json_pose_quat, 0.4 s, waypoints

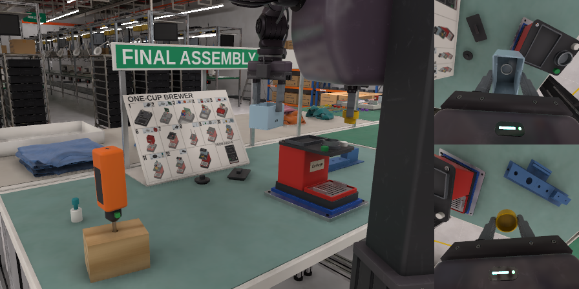R 495 -201 224, 0 0 -100, 86 -50 0, 47. L 412 89 254, 0 1 -100, -69 -72 -1, 57. Base. Camera -522 366 374, 96 -14 -23, -14 -99 1
{"right": {"position": [0.495, -0.201, 0.224], "rotation": [0.000, -0.867, -0.498, 0.001], "gripper": 0.047}, "left": {"position": [0.412, 0.089, 0.254], "rotation": [0.004, -0.928, 0.371, 0.002], "gripper": 0.057}, "base": [0.000, 0.000, 0.000]}

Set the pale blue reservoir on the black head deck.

{"right": {"position": [0.495, -0.202, 0.223], "rotation": [0.001, -0.867, -0.498, 0.001], "gripper": 0.042}, "left": {"position": [0.385, -0.014, 0.241], "rotation": [0.002, -0.865, 0.502, 0.002], "gripper": 0.051}}
